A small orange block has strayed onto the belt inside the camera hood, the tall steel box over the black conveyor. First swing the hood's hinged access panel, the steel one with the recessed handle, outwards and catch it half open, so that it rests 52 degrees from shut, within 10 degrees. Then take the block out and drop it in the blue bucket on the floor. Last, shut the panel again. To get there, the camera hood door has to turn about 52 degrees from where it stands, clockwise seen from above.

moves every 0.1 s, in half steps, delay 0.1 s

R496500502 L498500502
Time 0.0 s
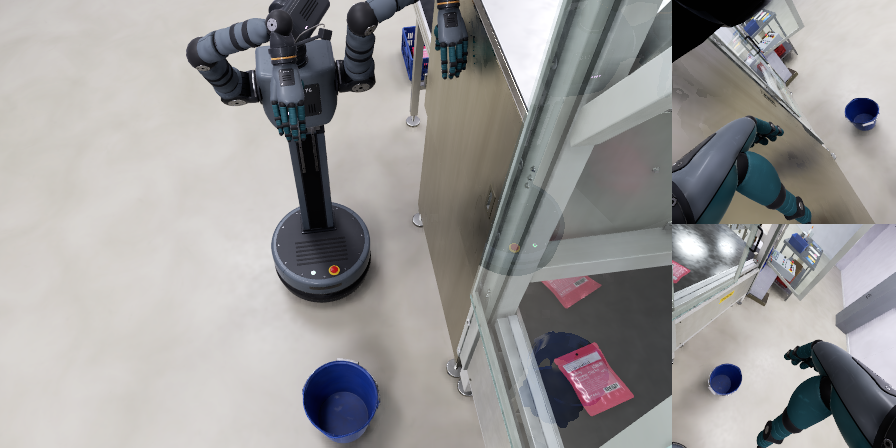C555 R461747501500600500511500401096t515488623i521606624m504606625r487607622l472604602e401730544 L557764568500600500489500599096t515512623i521394624m504394625r487393622l472396602e502725564

L494506508502500498500
R494498504 L488516518508498496500e502510474
R492498504 L480530534516494494500e506520450
R490500502 L472548550524490492500e508530436
R488500504 L464560568530482490500e516542424
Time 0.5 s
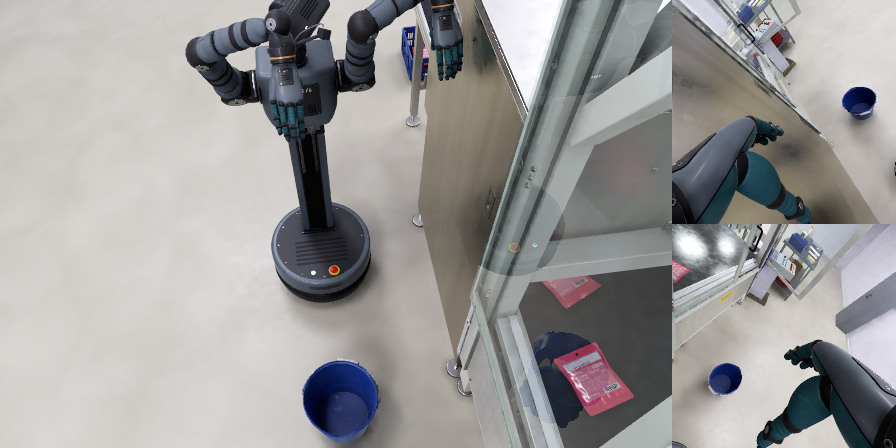C555 R460747502500600500511500401096t515488623i521606624m504606625r487607622l472604602e400730544 L554770573503600509486492599096t515512623i521394624m504394625r487393622l472396602e502727559

R484498504500500498500 L456566580536472490500e526554420
R482496506 L456558580536464488500e518552432
R482498506 L460546574534458488500e500540452
R478498506 L466534566530454486500e490532462
R476496504500500498500 L474522556524452484500e496534464
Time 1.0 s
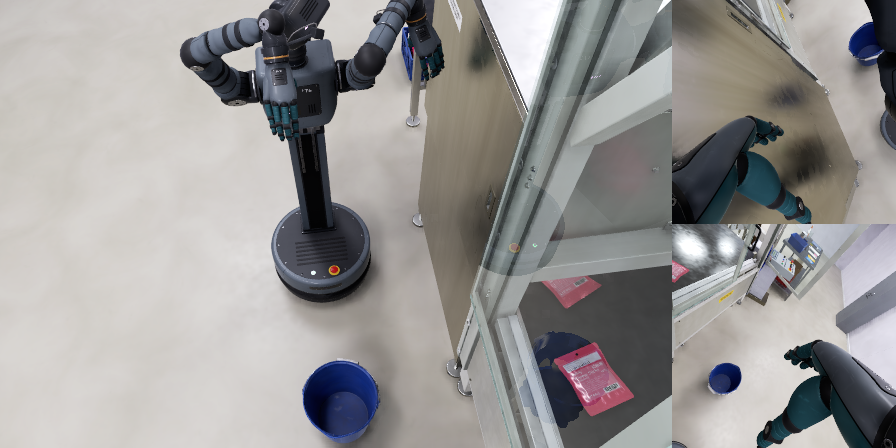C555 R456747502501600500511500401096t515488623i521606624m504606625r487607622l472604602e396730545 L543786596505590543450465579096t515512623i521394624m504394625r487393622l472396602e505740540

R474498504 L480510546520450484500e504538464
R472498506500498498500 L486502538518448482500e510544464
R472496506 L490494532516450478500e514546464
R468496506502500498500 L492488524512450476500e518548468
R466496506502500498500 L492482516508452474500e518552470
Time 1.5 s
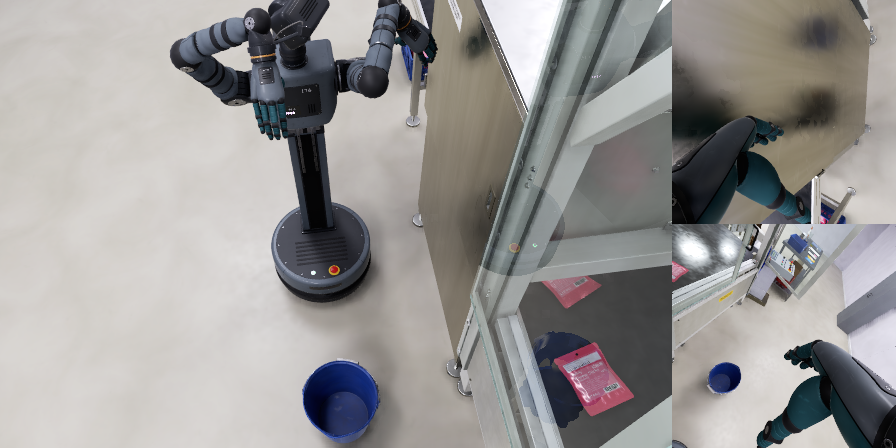C555 R449746503502600500511500401096t515488623i521606624m504606625r487607622l472604602e390731545 L539786606498582557416467544096t515512623i521394624m504394625r487393622l472396602e507748533

R466496506 L492478510504452472500
R464496506500500498500 L490476502500454472500
R464496506 L490476494498454470500
R464496508500498498500 L486476482494456466500
R466496506 L482478468490460464500
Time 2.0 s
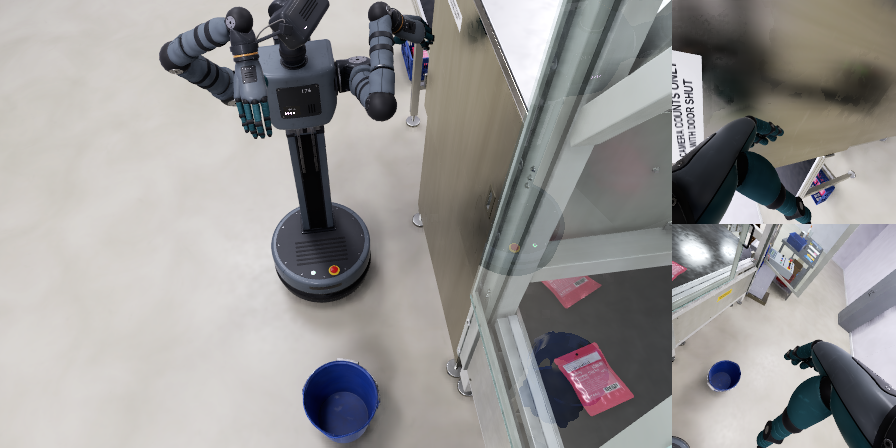C555 R440745504504600501512501401096t515488623i521606624m504606625r487607622l472604602e382733547 L537779606495583556400493500096t515512623i521394624m504394625r487393622l472396602e512762526

R466496506500500498500 L478484452484464464500
R466496506500500498500 L474492436478466462500
R464496508 L470504416476474462500e500592486
R464496508502500498500 L468520398476486462500e486606492
R466496506 L474532386480498464500e458626498
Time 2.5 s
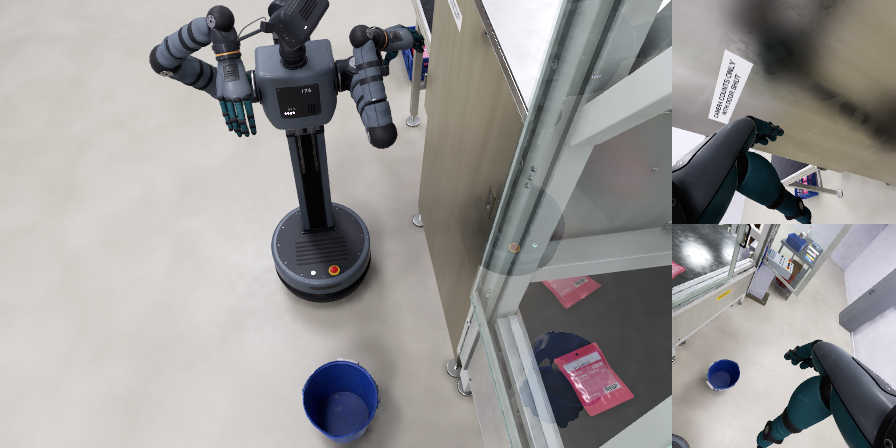C555 R430744505506600501512501401096t515488623i521606624m504606625r487607622l472604602e375736548 L530778586512590542409527469096t515512623i521394624m504394625r487393622l472396602e513783521

R466496506500498498500 L484538382486510470500
R466496506 L496542382498522472500e454632532
R468496508500500498500 L510544384510532472500e434640552
R468494508 L522542390518538476500e450622562
R468494508500500498500 L528538396526540480500e488594562
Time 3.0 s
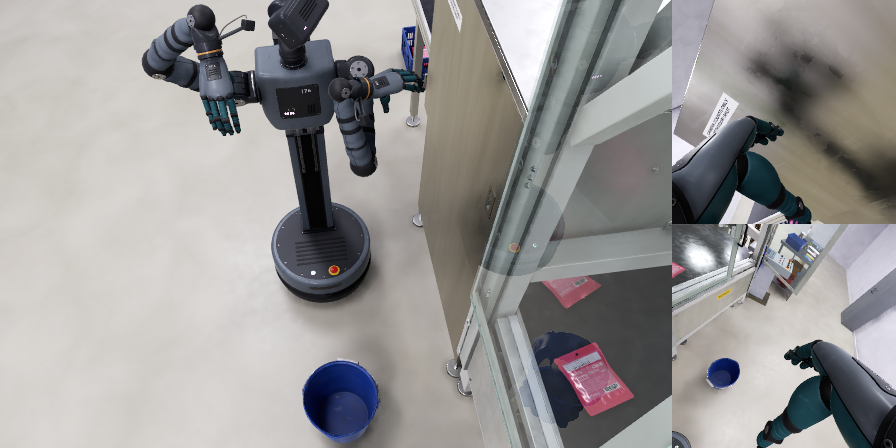C555 R421743506509600502513501401096t515488623i521606624m504606625r487607622l472604602e369739550 L531788553546582535416553485096t515512623i521394624m504394625r487393622l472396602e500820527

R470496508 L534534402532540482500e516570556
R472496506502500498500 L538530408536540484500e526552548
R472496506 L540528410540538488500e528538540
R474496506500498500500 L540528412544536490500e526526532
R476498506 L542526412546532492500e526516522
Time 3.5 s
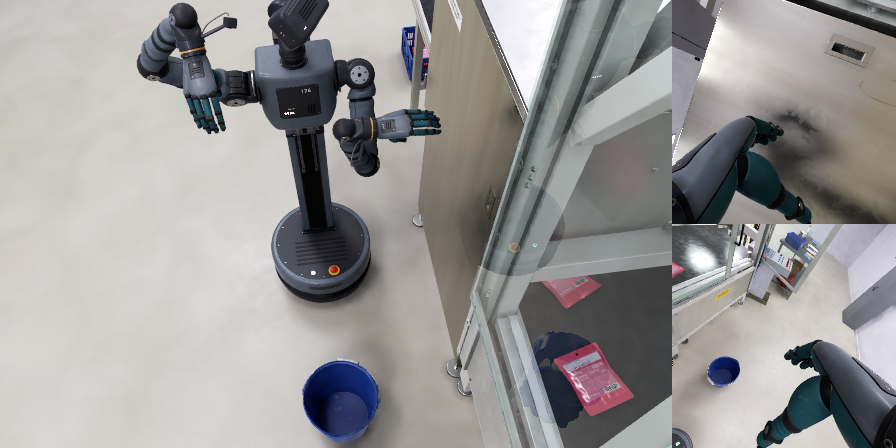C555 R412742507510599503513502401096t515488623i521606624m504606625r487607622l472604602e364742552 L541796527570560539428561534096t515512623i521394624m504394625r487393622l472396602e503839541

R478498506500500498500 L544524410548528492500
R480496506 L546522408550524494500
R482496504 L546518408552520494500
R486498504 L544516410554516494500
R488498506 L542516414554512496500
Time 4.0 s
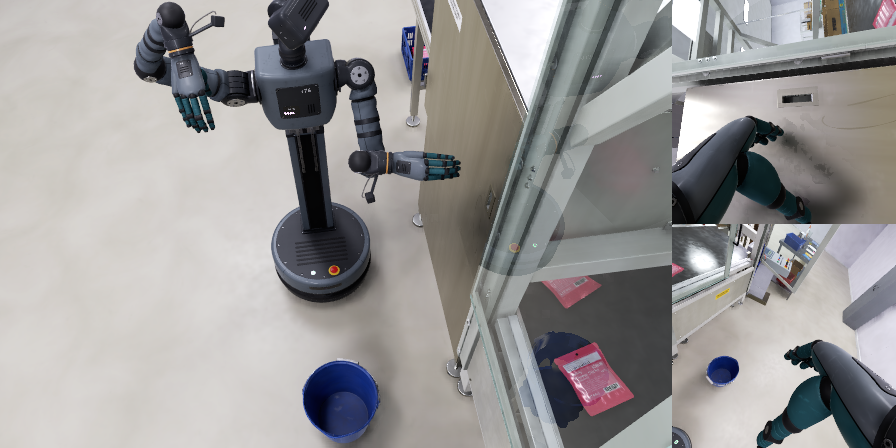C555 R406741507511599503514501401096t515488623i521606624m504606625r487607622l472604602e361744553 L553802501582534546443538573096t515512623i521394624m504394625r487393622l472396602e509839543

R490498506 L536514424554510496500
R492498504500498498500 L532512436552508498500
R494498504 L524512452542506498500
R496498504 L516508470530504500500
R498498504 L510502484518504500500
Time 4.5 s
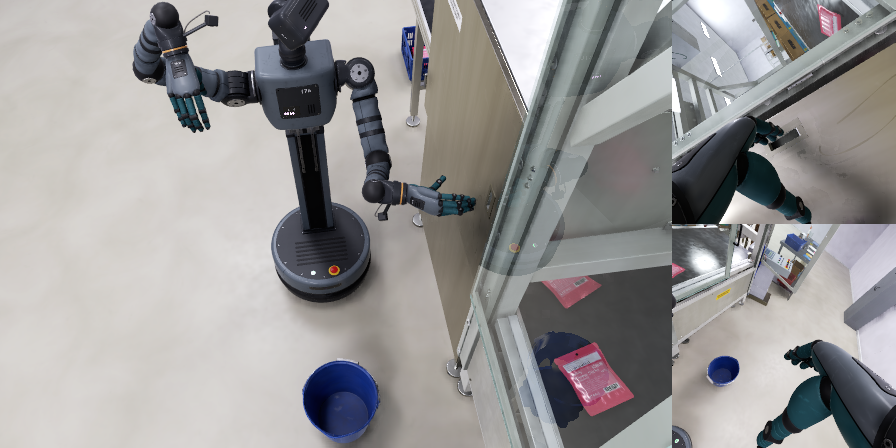C555 R404741508512599503515502401096t515488623i521606624m504606625r487607622l472604602e360745553 L561806484585510551448502586096t515512623i521394624m504394625r487393622l472396602e512832536

L506500496
hold
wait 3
R502500504
R502500506 L502498504
R502498506 L502498506
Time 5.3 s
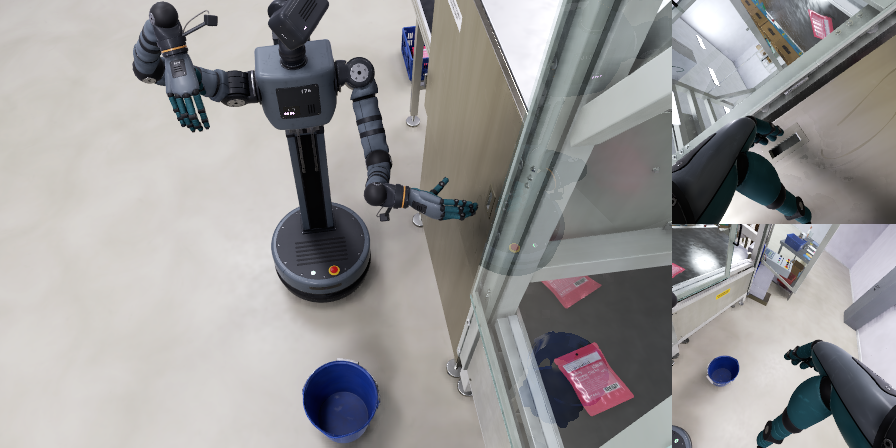C555 R403741508512599503515502401096t515488623i521606624m504606625r487607622l472604602e360745553 L562806482586507550450497586096t515512623i521394624m504394625r487393622l472396602e512831535

hold
hold
hold
L510500506
L520500512
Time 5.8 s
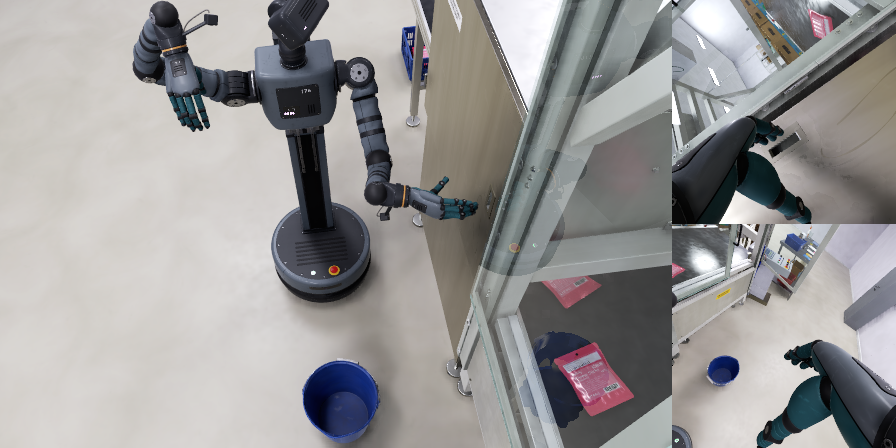C555 R403741508512599503515501401096t515488623i521606624m504606625r487607622l472604602e360745553 L562806482586507550450497586096t515512623i521394624m504394625r487393622l472396602e512831536

R502500504 L530502518502500500500e530500508
L536502520e534502512
L532502518e522502510
L524502514500498502500e514500506
L520500510
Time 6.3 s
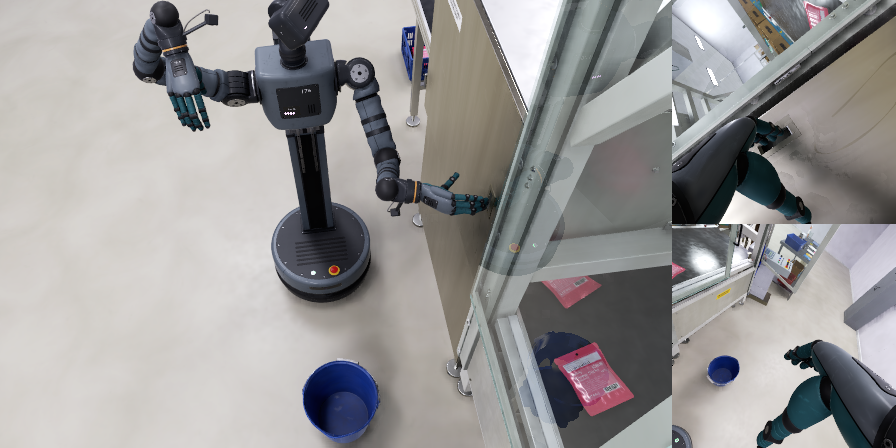C555 R404741508512599503515501401096t515488623i521606624m504606625r487607622l472604602e360745553 L570806486586507551449496586096t515512623i521394624m504394625r487393622l472396602e518832539

L518498510500500500500
L514498512
L512500516
L510500524m500498500
L508500530m500499500
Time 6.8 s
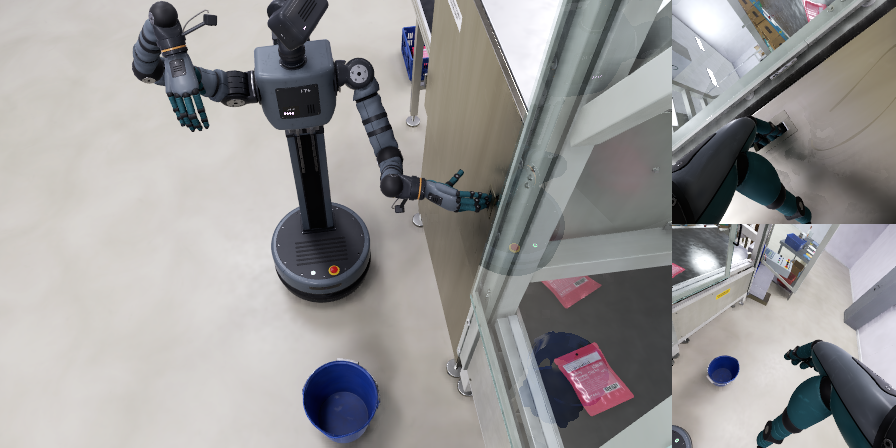C555 R403741508512599503515502401096t515488623i521606624m504606625r487607622l472604602e360745553 L573806489587507550450496587096t515512623i521393624m504393625r487393622l472396602e521833541

L506500532
L506500534i500505502
L506500532i500507503m500507502r500505502
Li500511504m500510502r500507502
Li500513505m500513503r501510503
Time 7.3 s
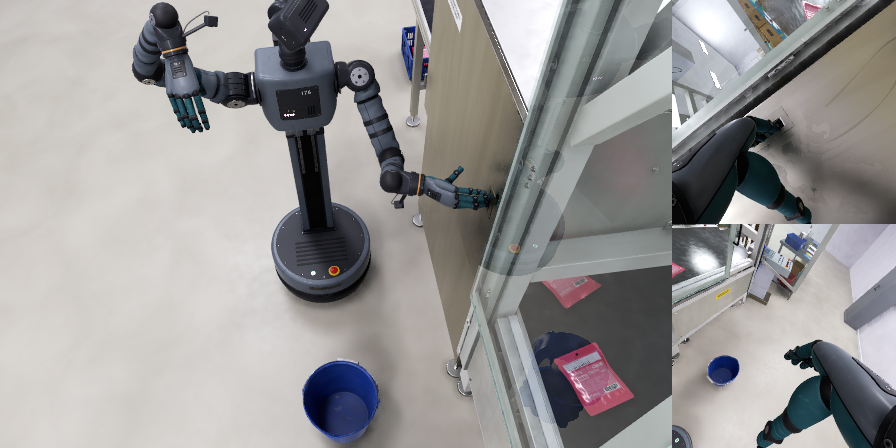C555 R403741507512599504515502401096t515488623i521606624m504606625r487607622l472604602e360745554 L573806491588507548452496588096t515512623i521386621m504385623r487386619l472396602e522836544

Li500515506m500515503r501511503
L508500526i500517506m500517503r501513504
L508500530i500519507m501518504r501514504
L506500532i500520507m501520504r501515504
L506498530i500522507m501521504r501516504
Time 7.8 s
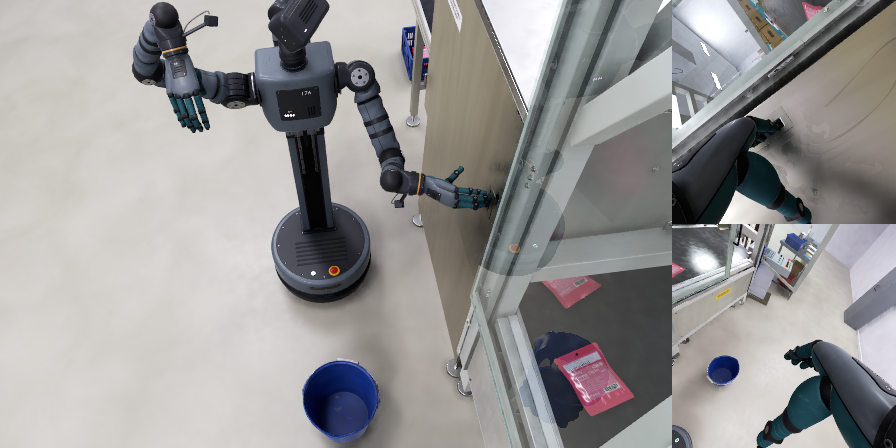C555 R403741507512599504515502401096t515488623i521606624m504606625r487607622l472604602e360745554 L573806491588507547453496588096t515512623i521387621m503386623r487387619l472396602e522836545

L506498526i500523507m501522504r501517505
L506500524i500524507m501523503r501517505
L504500524i500524507m501524503r501517504
L500500524i500525507m501524503r501517504
L498498522498492502500
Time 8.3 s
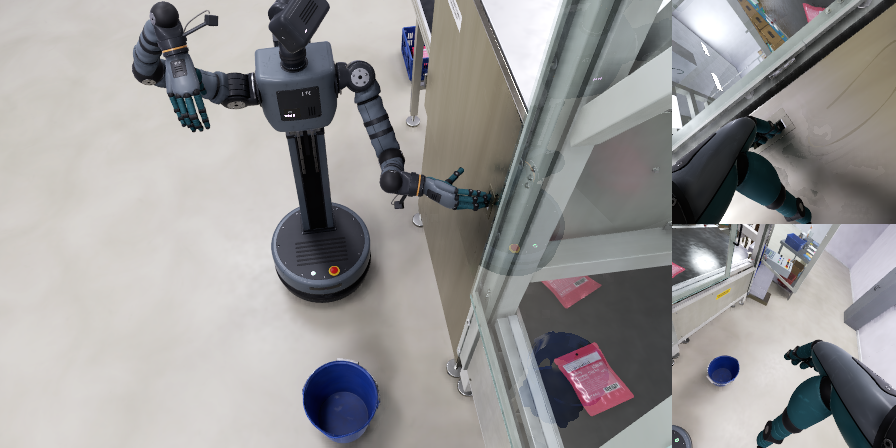C555 R404741508512599503515502401096t515488623i521606624m504606625r487607622l472604602e360745554 L572806490588507547453496588096t515512623i521392623m504391625r487392621l472396602e522836544

L498498526i501524506m501523502r501515503
L498500528
L498500528500490500500
L496500528i500522505m501521501
L494500528i500522505r501512502
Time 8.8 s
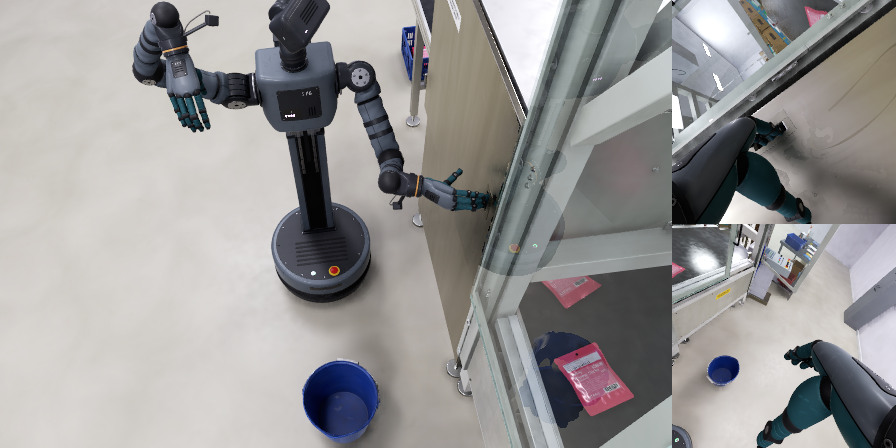C555 R404741508512599503515502401096t515488623i521606624m504606625r487607622l472604602e360745554 L571806489589507546454496589096t515512623i522394624m504393626r487395622l472396602e521836544

L492500526500492500500
L490500522m501521500r501511502
L486500518500494502500r501510502
L480498518500496502500r501509502
L474500520500496500500m501518501
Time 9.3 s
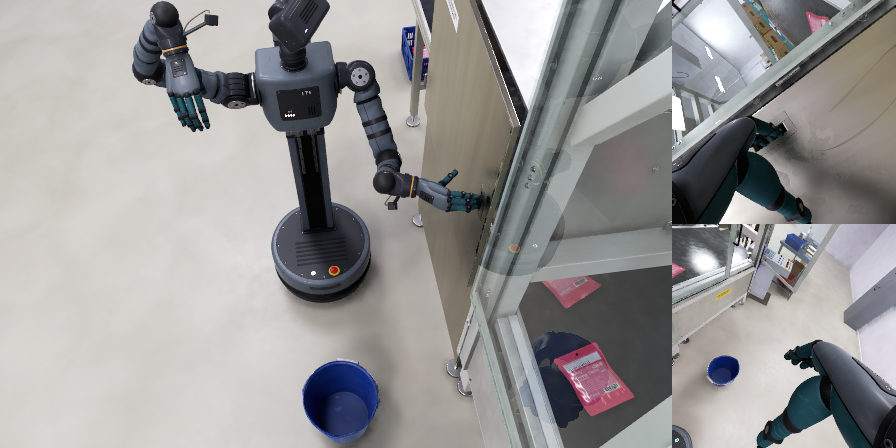C555 R404741508512599503515502401096t515488623i521606624m504606625r487607622l472604602e360745554 L567806488589507544456496590096t515512623i522397625m504396625r488397623l472396602e519836543

L468500520500496500500i499518504r501506501
L464500522500498500500m500516501r500505501
L460500522500500500500i499516503m500515501r500504501
L456500520500500502500m500514501r500502501
L448500512500500502500i499514503m500513501r500501500
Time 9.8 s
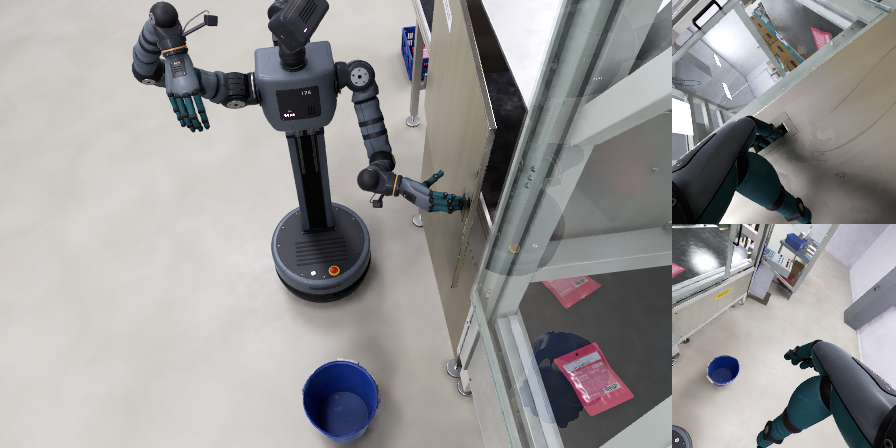C555 R403741508512599503515502401096t515488623i521606624m504606625r487607622l472604602e360745554 L556806487592507538462496592096t515512623i521399626m504398626r488399623l472396602e515838543

L444500506500502500500i499512503m500511501r500499500
L442500506500504500500i500510502m500508500r500497499
L444500508500504500500i500507501m500505500r500495499
L450500510500504500500i500505501m500503500r500494498
L454500510500504500500i499503500m500500499r499493498
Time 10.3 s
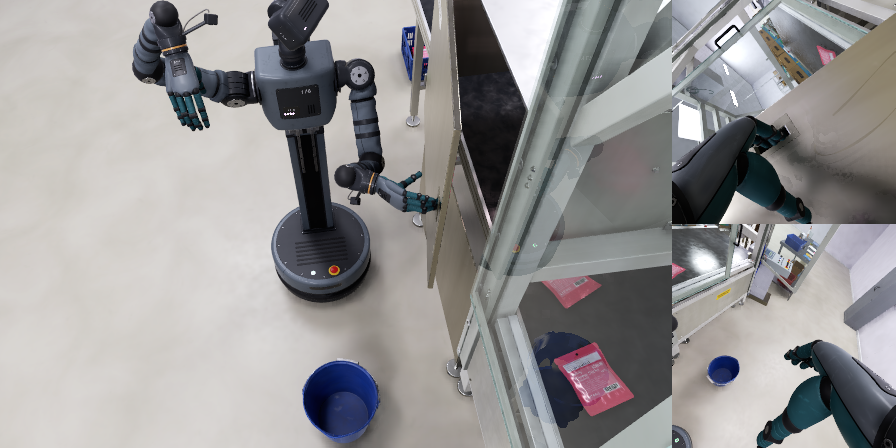C555 R403741508512599503515501401096t515488623i521606624m504606625r487607622l472604602e360745554 L539806487595507531469496595094t515512623i521403627m504403627r488399623l472396602e505839542

L460500510500504500500i499501500m500499499r499492498
L468498510500504500500i500499499m500497499r499491497
L476498512i500497499m499495500r499490497
L482500510500502500500i500496499m499495500r499490497
L490500510i500496498m499495500r499491497
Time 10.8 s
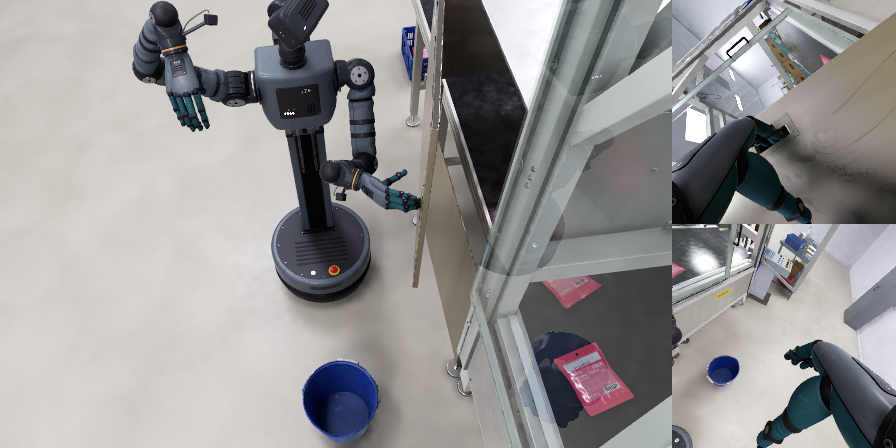C555 R403741508512599503515502401096t515488623i521606624m504606625r487607622l472604602e360745553 L531806489596507528473497596096t515512623i521400626m504399626r488396622l472396602e501840543

L496500510i500495498m500496499r499491497
Li500496498
Li500495498
Li500495498r500495498
Li500495497
Li500494497
L500500500i501494497r500496499
L476500500i501497499r500497499e494494492
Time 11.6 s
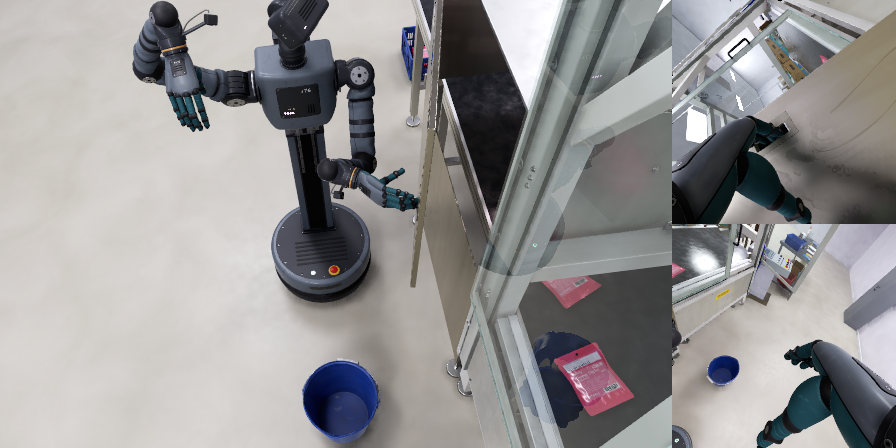C555 R403741508512599503515501401096t515488623i521606624m504606625r487607622l472604602e360745553 L529806490596507527473497596096t515512623i521395624m504394625r487391621l472396602e501841543

L442502502500502498500i500499500e490488484
L438502502i500501500r500501500e494484482
L458500502500500498500i500501500r500504501e500482480
L482498502e504486486
L498500502r500503501
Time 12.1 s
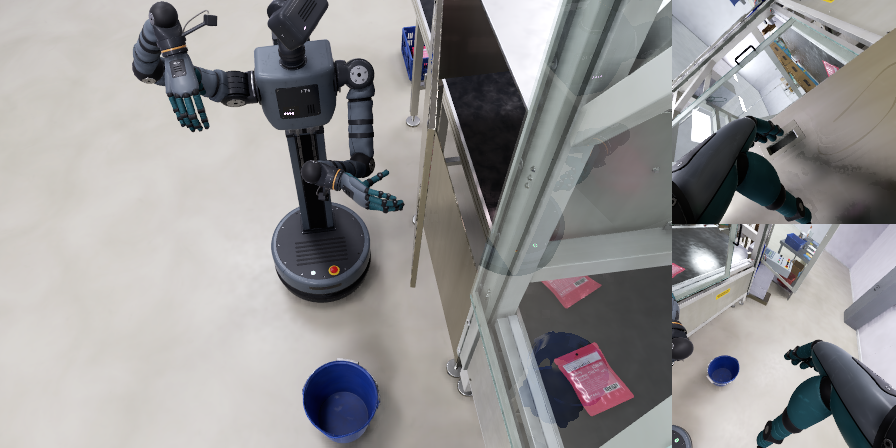C555 R403741508512599503515502401096t515488623i521606624m504606625r487607622l472604602e360745553 L517806490596505526474497596096t515512623i521395624m504394625r487390620l472396602e499838540

hold
hold
hold
R502502502 L502502502
R502510502e502508504 L502508502e498508498
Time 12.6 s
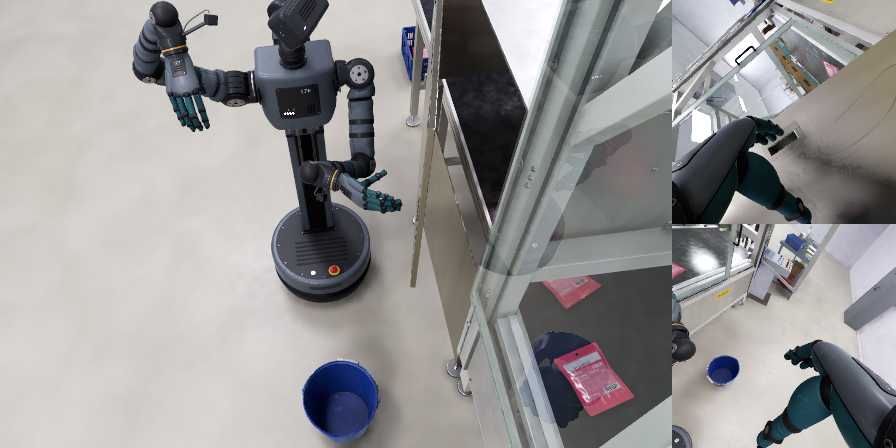C555 R403741508512599503515501401096t515488623i521606624m504606625r487607622l472604602e360745553 L517807490596505526474497596096t515512623i521395624m504394625r487393621l472396602e500837539

R502518504e502518504 L502518504e498520498
R502526504e504526500 L502526504e500528498
R504534502e502534496 L502534502e500534498
R504542502e500542496 L502542502e500540500
R502548504e496546498 L502550502e500544504
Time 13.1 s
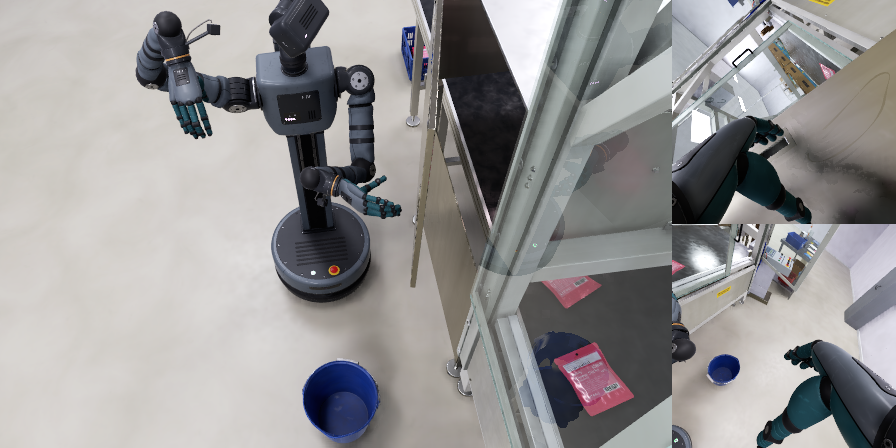C555 R403750508512599503515502401096t515488623i521606624m504606625r487607622l472604602e360754554 L517815490596506526474497596096t515512623i521395624m504394625r487393621l472396602e500846539

R502550504e494546498 L502550502e500544504
R502544504e498542498 L502542504e500540502
R502538504e502538498 L502540504e500538500
R502534504e504536498 L502536502e498538498
R502536502e504538496 L502538502e498538498
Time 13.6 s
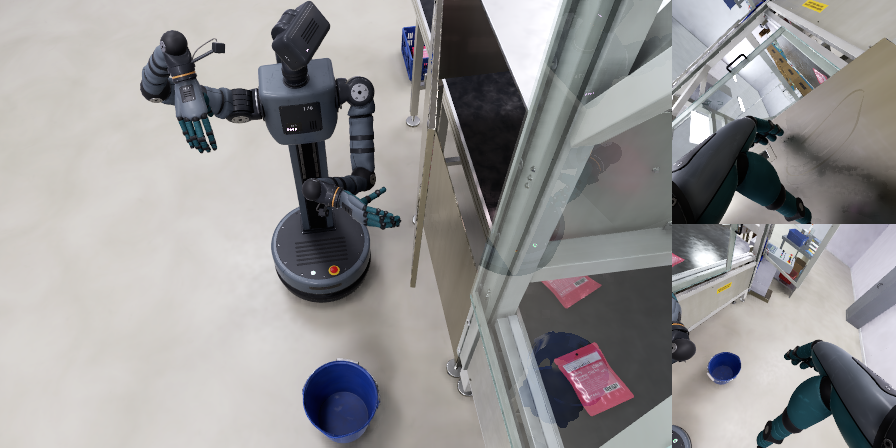C555 R403762508512599503515502401096t515488623i521606624m504606625r487607622l472604602e359766554 L517828490596505526474497596096t515512623i521395624m504394625r487393621l472396602e500857540

R502540502e502540496 L502540502e500540500
R502538504e502540498 L502540502e500540498
R502538504e502540498 L502540504e498540498
R504542504e500542498 L502542504e498540500
R504540502e500540498 L502540502e498538500
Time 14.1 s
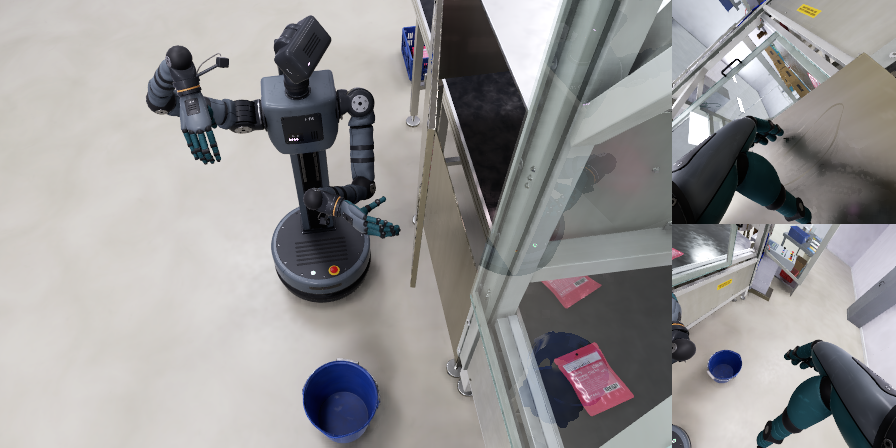C555 R403774508512599503515501401096t515488623i521606624m504606625r487607622l472604602e359777554 L517839490596505527474497596096t515512623i521395624m504394625r487393621l472396602e500869540

R502536502e502538498 L502536502e498536498
R502538502e502538498 L502538502e500538498
R502538504e502540498 L502538502e500538498
R502538504e502540498 L502538502e500538498
R502538502e502540498 L502538502e498540498
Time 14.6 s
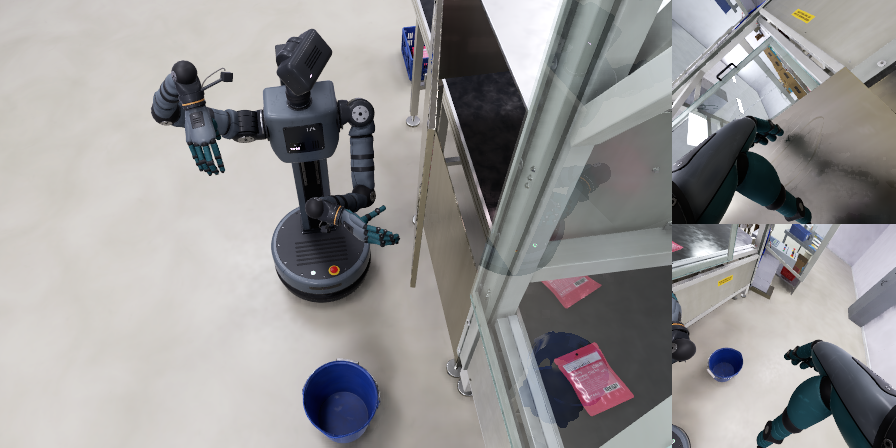C555 R403785508512599503515502401096t515488623i521606624m504606625r487607622l472604602e359788554 L517850490596505526474497596096t515512623i521395624m504394625r487393621l472396602e500880540

R502542502e500542498 L502542502e498542500
R502540504e502542498 L502542504e500540500
R502538504e502540498 L502540504e500540498
R502540502e502540498 L502540502e498540498
R502542502e500542498 L502542502e498540500
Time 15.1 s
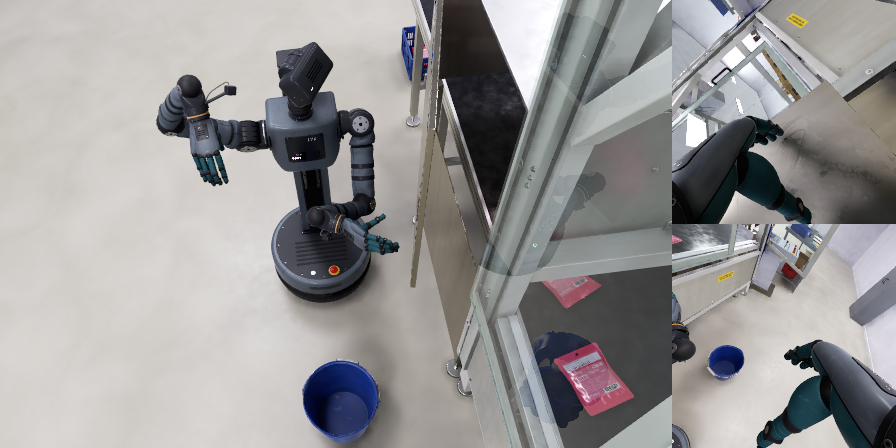C555 R403795508512599503515502401096t515488623i521606624m504606625r487607622l472604602e359797554 L517861490596505527474497596096t515512623i521395624m504394625r487393621l472396602e500889540

R502540502e500540496 L502540502e498538500
R502536502e502538496 L502536502e500536498
R502530504e506534498 L502530502e498534494
R502522504e510526498 L502522502e498528492
R502512502e506514498 L500512502e498516496
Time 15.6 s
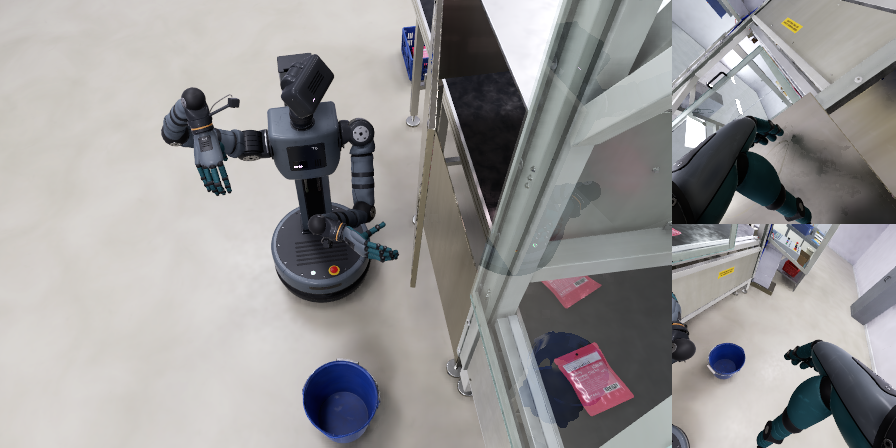C555 R403806508512599503515502401096t515488623i521606624m504606625r487607622l472604602e360810554 L517871490596505527474497596096t515512623i521395624m504394625r487393621l472396602e500902539

hold
hold
hold
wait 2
R502502504 L502504502
R502510504e502510498 L502510502e500510500
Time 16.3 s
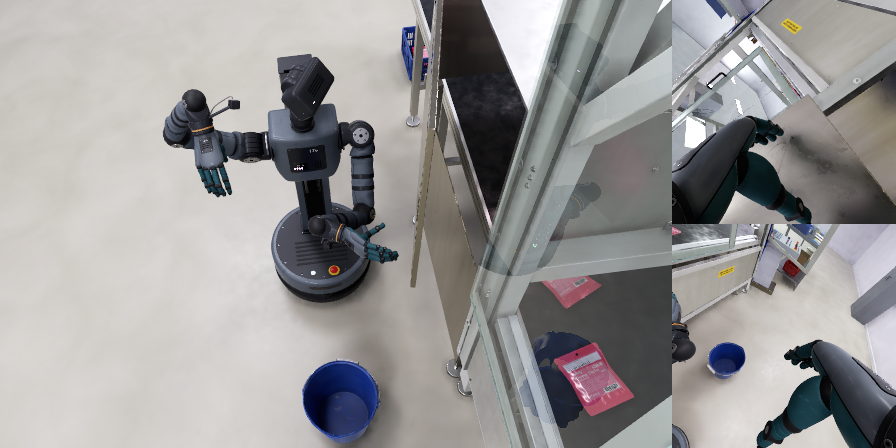C555 R403806508512599503515502401096t515488623i521606624m504606625r487607622l472604602e360810554 L517871490596505526474497596096t515512623i521395624m504394625r487393621l472396602e500902539

R502518502e502520498 L502518502e500520498
R502526502e504528498 L502526502e500528498
R504534502e502536498 L502534502e500536498
R504542504e500542498 L502542502e500542500
R502550502e496548498 L502550502e500546504
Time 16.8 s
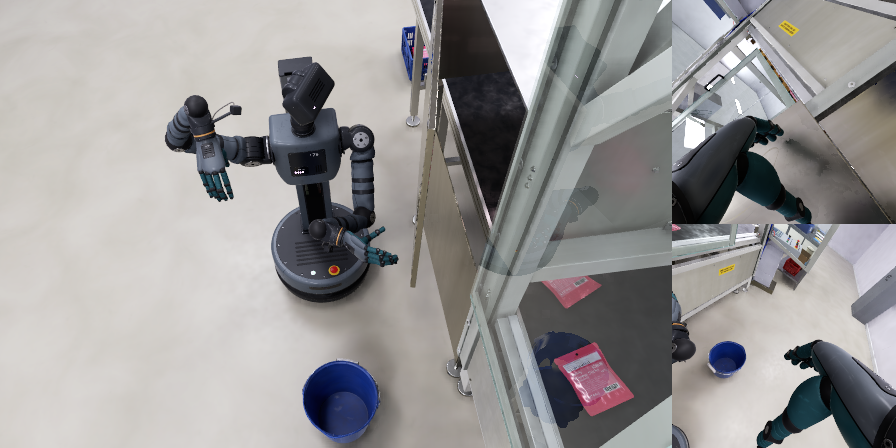C555 R403813508512599503515501401096t515488623i521606624m504606625r487607622l472604602e360816554 L517878490596505526474497596096t515512623i521395624m504394625r487393621l472396602e500908539

R500554502e494550498 L502554502e500548506
R502546502e498546498 L502546502e500544502
R502540504e502540498 L502542504e500540500
R502538504e502540498 L502540504e500538500
R502540502e500540498 L500542502e498540500
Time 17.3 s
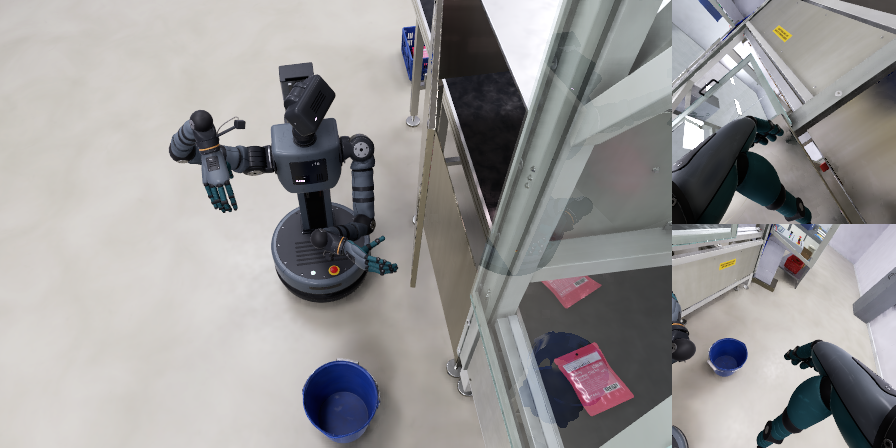C555 R403826508512599503515502401096t515488623i521606624m504606625r487607622l472604602e359829554 L517891490596505527474497596096t515512623i521395624m504394625r487393621l472396602e500921540

R502538502e502540498 L500538500e498538498
R502540502e502540498 L500540502e498540498
R502542502e500542498 L502542502e500542500
R500540502e500540498 L502540502e500540500
R500540504e500540498 L502540502e500540500
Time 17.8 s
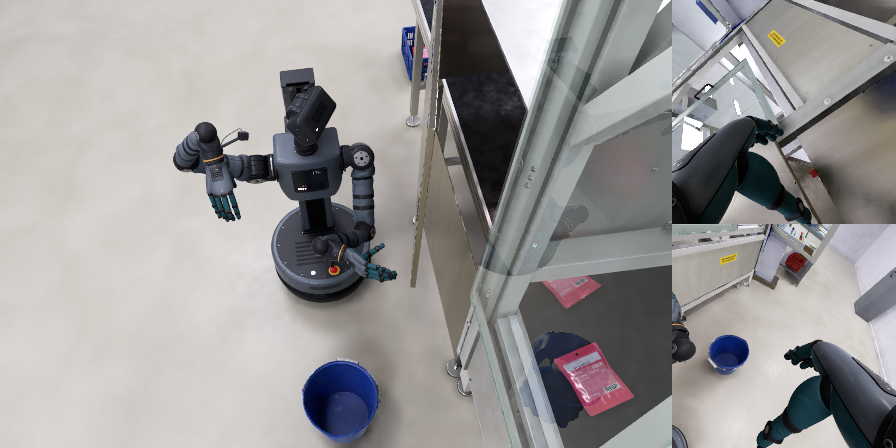C555 R403839508512599503515502401096t515488623i521606624m504606625r487607622l472604602e359843554 L517904490596505526474497596096t515512623i521395624m504394625r487393621l472396602e500935540

R502538504e502540498 L502538502e498540498
R502538502e502540498 L502540502e498540498
R502540502e502540498 L500540502e500540500
R502542502e500540498 L500542502e500540500
R502540502e500540498 L502540502e500540500
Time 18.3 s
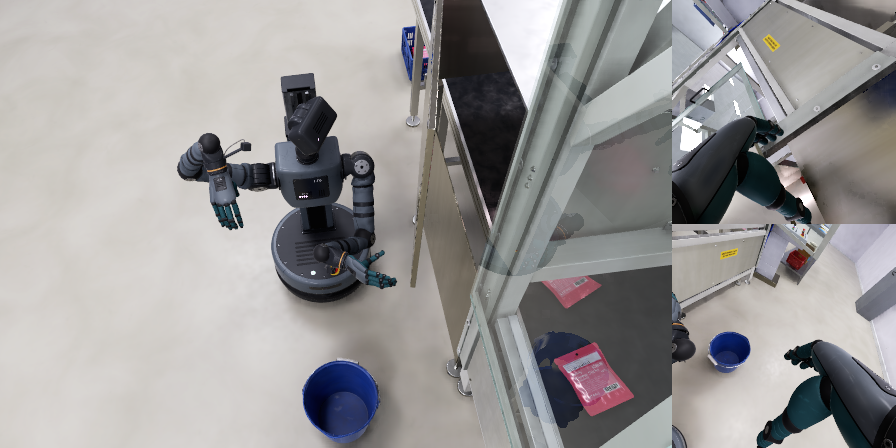C555 R403849508512599503515502401096t515488623i521606624m504606625r487607622l472604602e359852554 L517914490596505526474497596096t515512623i521395624m504394625r487393621l472396602e500944540

R502538502e502540498 L502540502e500540500
R502538502e502540498 L502540502e498540500
R502540502e502540498 L502540500e498540500
R502538502e502540498 L500538500e498538498
R502538502e502540498 L500538502e500538498
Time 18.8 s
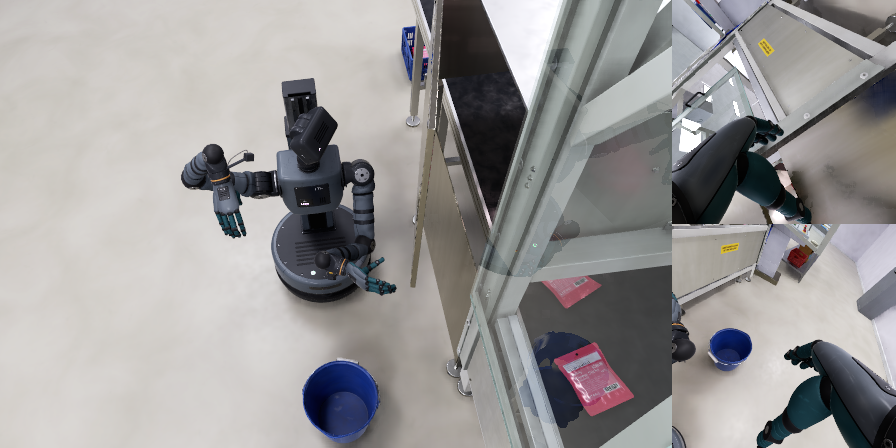C555 R403860508512599503515501401096t515488623i521606624m504606625r487607622l472604602e359864554 L517926490596505526474497596096t515512623i521395624m504394625r487393621l472396602e500955540

R502538502e502540498 L502540502e500540500
R502536502e504538498 L502536502e500538498
R502528502e508532498 L500528502e498534494
R500518502e506522500 L500518502e498524494
R502510502e502510498 L502508502
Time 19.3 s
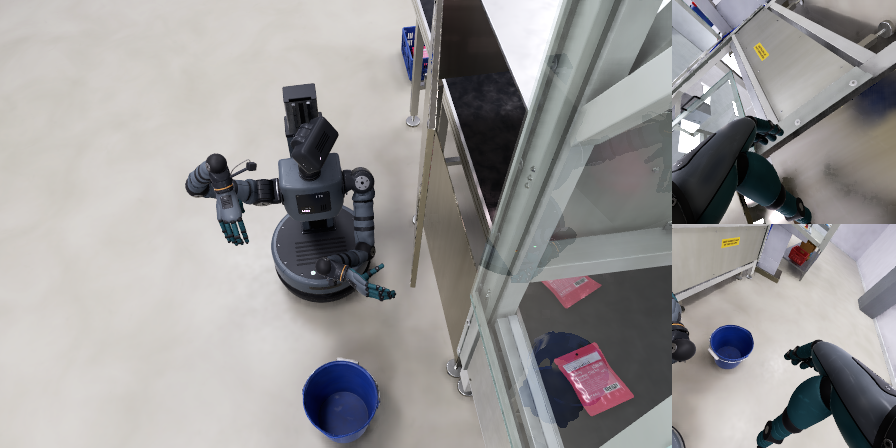C555 R403870508512599503515502401096t515488623i521606624m504606625r487607622l472604602e360874554 L517936490596505526474497596096t515512623i521395624m504394625r487393621l472396602e500966539

hold
hold
R500500502
hold
hold
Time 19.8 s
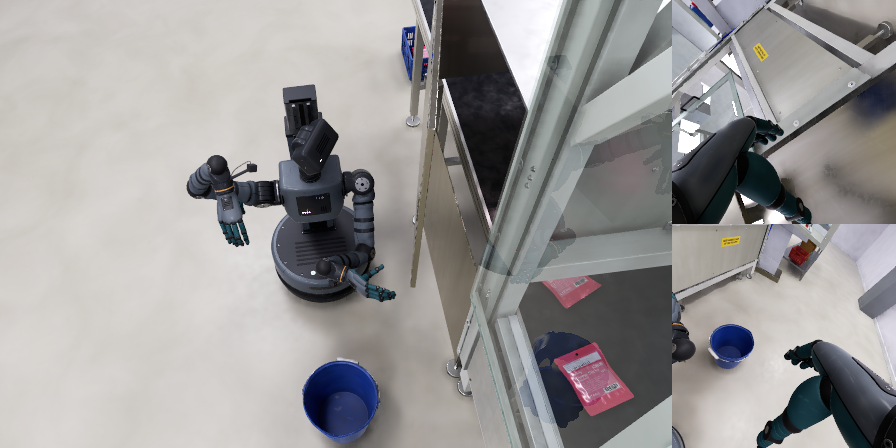C555 R403871508512599503515502401096t515488623i521606624m504606625r487607622l472604602e360875554 L517937490596505526474497596096t515512623i521395624m504394625r487393621l472396602e500967539

L500498500492500494500
L498494498482500484500
L498488498472502476500
L500482500462506468500
L504478502458508464500
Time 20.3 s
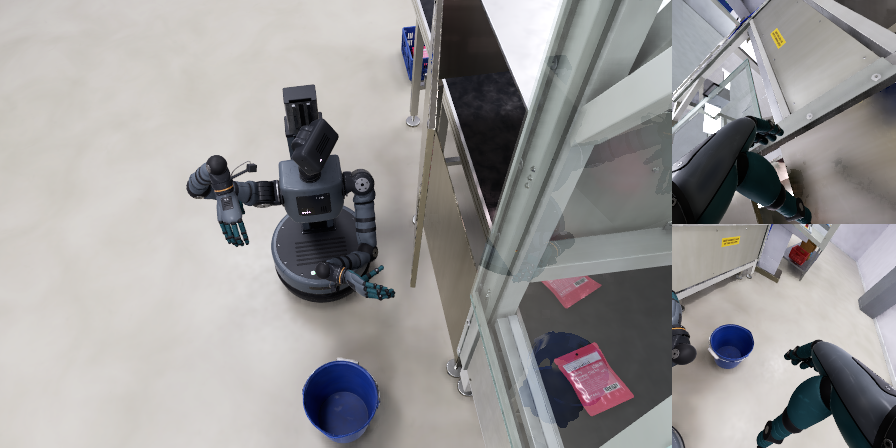C555 R403871508512599503515502401096t515488623i521606624m504606625r487607622l472604602e360875554 L517934489597496525476517596096t515512623i521395624m504394625r487393621l472396602e502968540

L506478504458508464500
L508476506458510466500
L510476508460514466500e544508522
L514476510462516464500e548506524
L516476512462518464500
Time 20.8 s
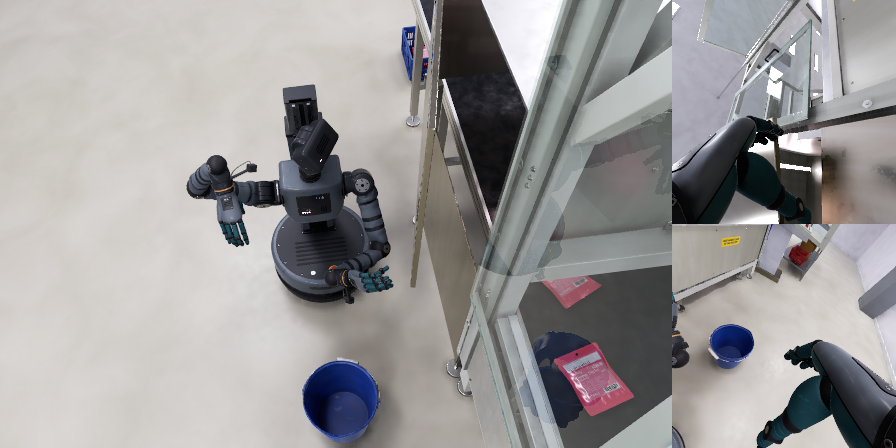C555 R403872508512599503515502401096t515488623i521606624m504606625r487607622l472604602e360875554 L518927490594472521499558582096t515512623i521395624m504394625r487393621l472396602e515970545

L520474512462520464500
L522474510464520464500
L524474510464522464500
L528476508466524464500
L532476506468526462500
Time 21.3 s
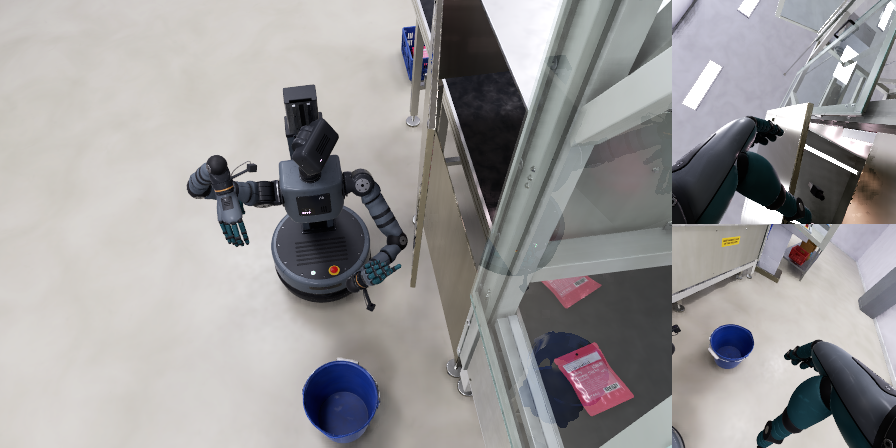C555 R403871508512599503515502401096t515488623i521606624m504606625r487607622l472604602e360875554 L523919493583447517538576554096t515512623i521395624m504394625r487393621l472396602e531966550

L532474502470526462500
L536474498472528462500
L540474494474528460500
L542474488476528460500
L542474484480528464500
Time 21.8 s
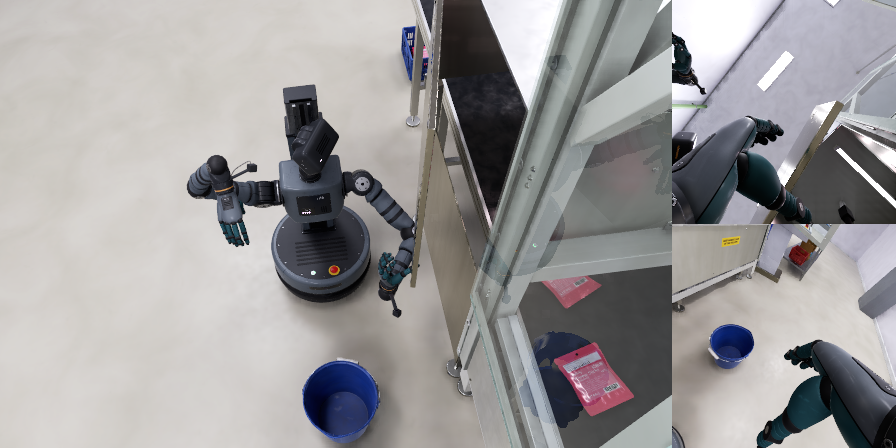C555 R404871508512599503515501401096t515488623i521606624m504606625r487607622l472604602e360875554 L533911492561422515575563519096t515512623i521395624m504394625r487393621l472396602e544956552

L534480486486522472500
L522486488490514482500
L510492494496506492500
hold
hold
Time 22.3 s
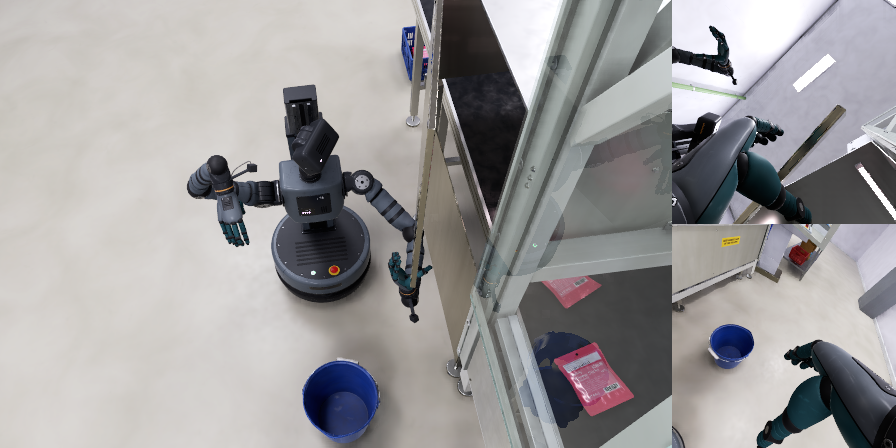C555 R404871508512599503515502401096t515488623i521606624m504606625r487607622l472604602e360876554 L539906489547413515588548502096t515512623i521395624m504394625r487393621l472396602e546949548

hold
hold
hold
L498500500
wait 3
L500484502t500495501i500510501m500506500r500506500l500504502
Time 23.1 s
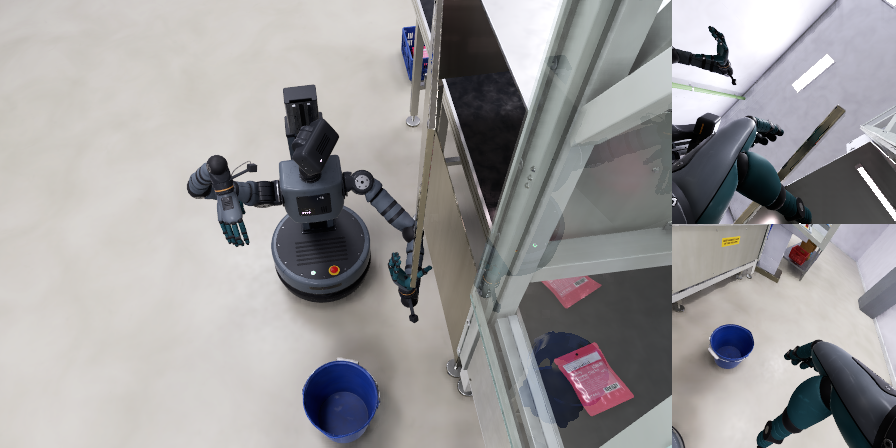C555 R404871508512599503515502401096t515488623i521606624m504606625r487607622l472604602e360875554 L539906488547413515588548502096t515512623i521395624m504394625r487393621l472396602e545949548

L500466502498500500500t500489501i500516501m500512500r500512500l500508504
L498446504t500486501i500515501m500513500r500512500l500508504
L496438504t500487500i500513500m500513500r500512500
L492448504500502498500t500487500i500513500m500512500r500513500l501506503
L486464506500504498500t500487500i500512500m500512500r500512500l501510503
